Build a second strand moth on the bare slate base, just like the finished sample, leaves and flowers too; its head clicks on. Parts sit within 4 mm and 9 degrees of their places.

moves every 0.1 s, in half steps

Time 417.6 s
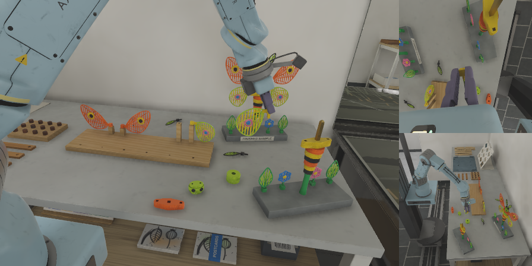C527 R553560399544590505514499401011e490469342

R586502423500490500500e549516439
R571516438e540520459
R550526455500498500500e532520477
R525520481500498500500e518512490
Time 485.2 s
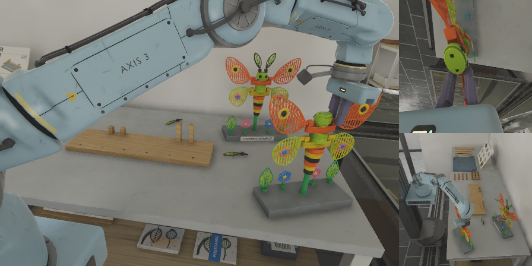C527 R584560392495600497477502597017e513505357

R500496502
R501492504
R501482504
R500468502
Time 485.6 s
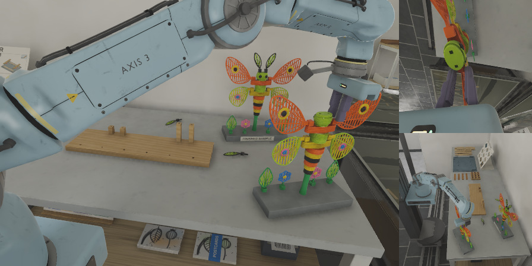C527 R584557392495600497477502597017e513505357

R500456500
R500454500
R500470502
hold
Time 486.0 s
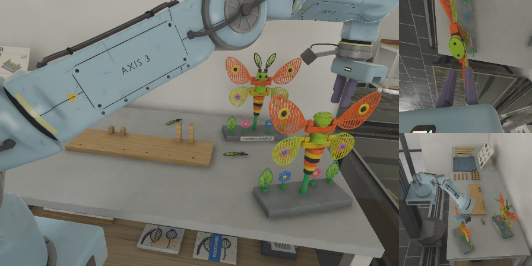C527 R584549392495600497477502597017e514506357

hold
hold
R476478513499504504500
R449460529498510511500
